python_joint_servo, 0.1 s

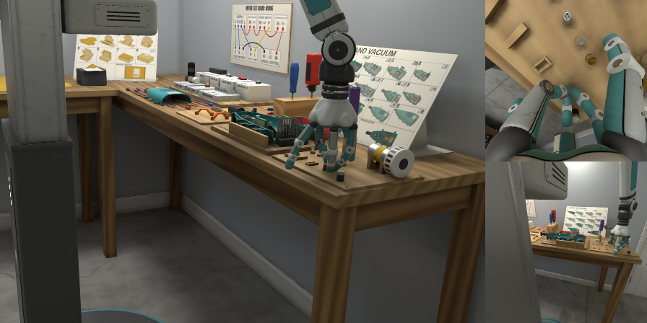R joints 41 60 92 0 28 48, 476 -366 876, 0 0 -100, 2 -100 0, 3, tips 0 -1 141, 88 -29 145, 8 10 147, -7 12 148, -88 -29 146. Torso joints 856. Base. Camera -221 -1229 1179, 46 84 -27, 88 -47 4
arm.servo_j([0.722, 1.048, 1.597, -0.004, 0.492, 0.835])
arm.gripper.move(0.003)
arm.move_thumb(0.000, -0.001, 0.141)
arm.move_index(0.088, -0.029, 0.145)
arm.move_middle(0.008, 0.010, 0.147)
arm.move_ring(-0.007, 0.012, 0.148)
arm.move_little(-0.088, -0.029, 0.146)
torso.move(0.856)
base.move(0.000, 0.000, 0.000)

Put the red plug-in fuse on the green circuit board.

arm.servo_j([0.720, 1.049, 1.601, -0.005, 0.489, 0.837])
arm.gripper.move(0.000)
arm.move_thumb(0.000, 0.001, 0.140)
arm.move_middle(-0.002, 0.004, 0.141)
arm.move_ring(0.000, 0.000, 0.140)
arm.move_little(-0.089, -0.029, 0.146)
